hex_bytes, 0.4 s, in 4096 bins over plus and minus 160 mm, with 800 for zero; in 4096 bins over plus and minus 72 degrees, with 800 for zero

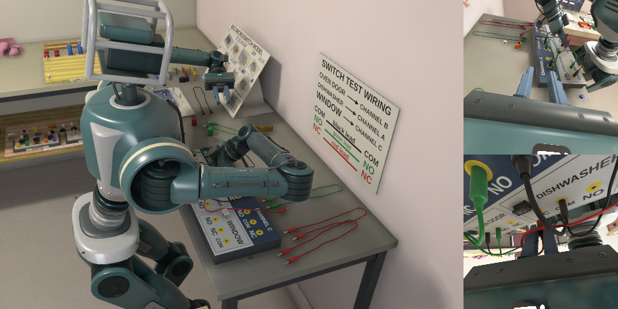R -73 847 1108, -71 71 0, 1 0 -100, 11. L -11 753 1438, 17 35 -92, -98 0 -18, 27. Base. Camera 1750, 2 57 82, 100 -3 0

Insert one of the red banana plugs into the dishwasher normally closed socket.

84880484B800800800FF9800800800800800800C23800800800
